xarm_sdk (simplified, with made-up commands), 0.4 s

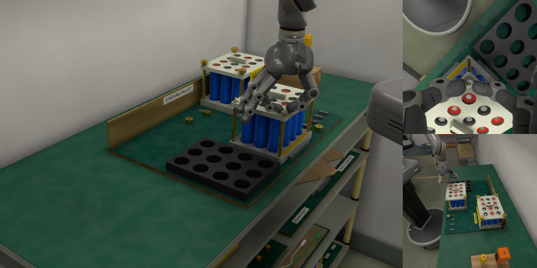R 405 147 161, 0 0 -100, 40 92 0, 8, tips 0 -18 158, 30 100 174, 0 13 160, -30 100 174. Base. Camera -393 843 623, 77 -45 -45, -50 -87 2
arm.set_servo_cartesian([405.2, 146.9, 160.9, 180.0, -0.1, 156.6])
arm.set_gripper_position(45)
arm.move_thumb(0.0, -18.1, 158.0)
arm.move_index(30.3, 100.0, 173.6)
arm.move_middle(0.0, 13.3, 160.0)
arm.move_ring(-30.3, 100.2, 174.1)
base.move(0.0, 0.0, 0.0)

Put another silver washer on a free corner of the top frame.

arm.set_servo_cartesian([405.2, 147.3, 156.1, 179.9, -0.1, 156.6])
arm.set_gripper_position(0)
arm.move_thumb(0.0, -15.5, 156.7)
arm.move_index(30.3, 99.4, 174.0)
arm.move_middle(0.0, 8.7, 157.8)
arm.move_ring(-30.3, 100.1, 174.1)
base.move(-0.2, 0.0, 0.0)
